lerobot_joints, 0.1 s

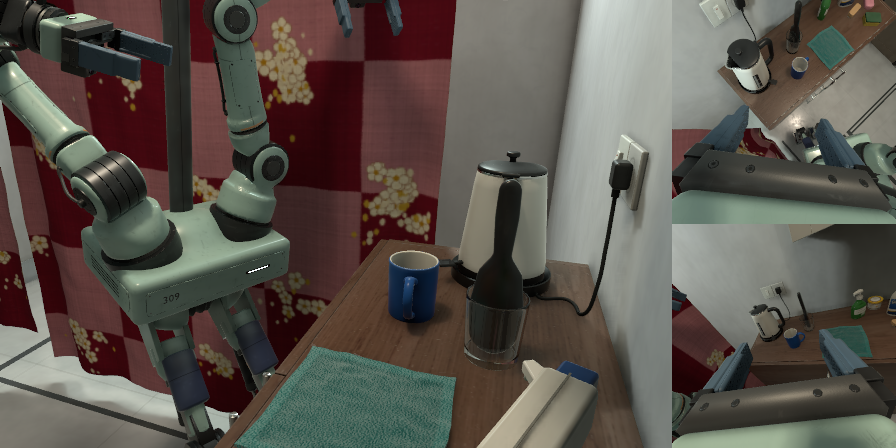R joints -11 -51 -10 126 36 51 121, 195 -182 396, 69 66 -28, 65 -74 -17, 94. L joints 86 -42 12 81 49 112 101, 190 277 457, 51 -18 -84, -41 -91 -5, 94. Torso joints 271. Camera 889 -477 400, -69 65 -32, 68 73 0
{"right_j1.pos": -11.0, "right_j2.pos": -50.7, "right_j3.pos": -10.3, "right_j4.pos": 125.9, "right_j5.pos": 35.6, "right_j6.pos": 50.7, "right_j7.pos": 121.2, "right_grip.pos": 100, "left_j1.pos": 86.0, "left_j2.pos": -41.6, "left_j3.pos": 11.6, "left_j4.pos": 81.4, "left_j5.pos": 48.9, "left_j6.pos": 111.8, "left_j7.pos": 101.1, "left_grip.pos": 100, "t1.pos": 271.0}

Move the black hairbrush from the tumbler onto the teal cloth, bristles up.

{"right_j1.pos": -11.0, "right_j2.pos": -50.7, "right_j3.pos": -10.3, "right_j4.pos": 125.9, "right_j5.pos": 35.6, "right_j6.pos": 50.7, "right_j7.pos": 121.2, "right_grip.pos": 100, "left_j1.pos": 78.4, "left_j2.pos": -33.9, "left_j3.pos": 20.7, "left_j4.pos": 72.8, "left_j5.pos": 42.6, "left_j6.pos": 112.2, "left_j7.pos": 102.0, "left_grip.pos": 100, "t1.pos": 271.1}
